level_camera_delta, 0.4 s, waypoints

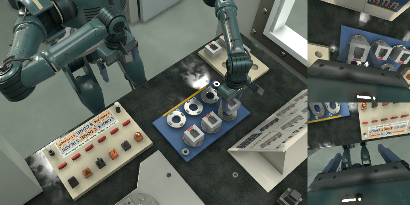R -127 828 656, 0 100 0, -74 0 -67, 110. L 254 993 616, 6 100 -7, -79 0 -61, 51. Base. Camera 1085, -2 85 53, 100 2 0

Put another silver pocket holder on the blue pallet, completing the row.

R500500500 L500530500500500500490 B499500500
